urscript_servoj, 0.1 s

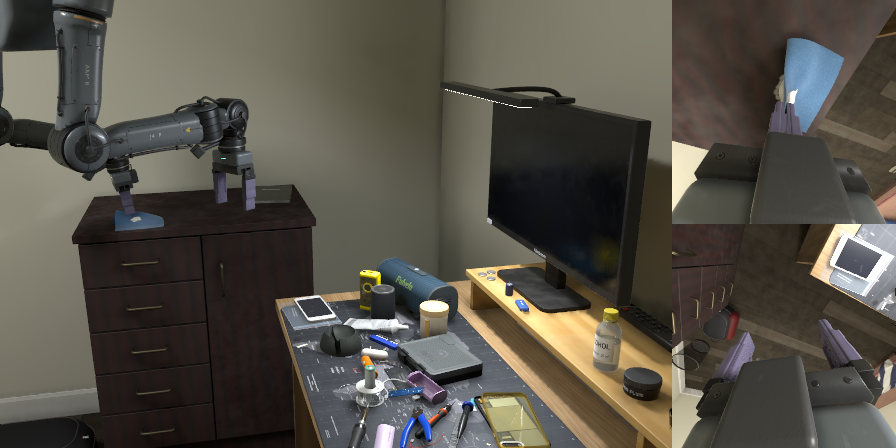R joints -15 -3 4 114 -10 -99 5, 344 -250 148, 0 0 -100, 0 -100 0, 94. L joints -15 -5 10 96 -10 -74 -25, 353 263 34, 13 -6 -99, -40 -92 0, 2. Torso joints 668. Base. Camera -631 -1496 550, 70 66 -28, 68 -73 -2
servoj([-0.2558, -0.0498, 0.0780, 1.9880, -0.1785, -1.7315, 0.0880]) # right
rq_move(0) # right
servoj([-0.2640, -0.0880, 0.1832, 1.6767, -0.1678, -1.2844, -0.4443]) # left
rq_move(249) # left
set_torso([0.668])
set_base([0.000, 0.000, 0.0000])

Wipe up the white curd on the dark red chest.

servoj([-0.2545, -0.0497, 0.0781, 1.9873, -0.1784, -1.7318, 0.0880]) # right
servoj([-0.2517, -0.0896, 0.2198, 1.6511, -0.1896, -1.2699, -0.4570]) # left
rq_move(255) # left
